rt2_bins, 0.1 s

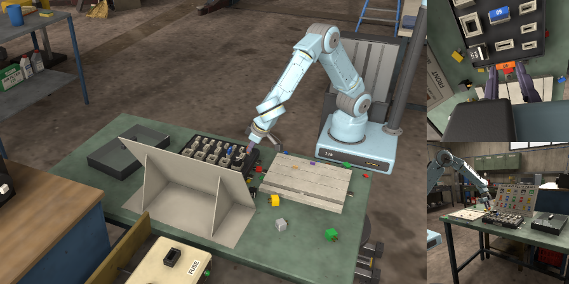R 525 -299 99, -1 -35 -94, -100 1 0, 28. Base. Camera 1688 81 941, -76 -34 -56, -41 91 -1

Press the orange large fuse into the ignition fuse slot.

0 127 122 126 114 128 128 255 128 128 128
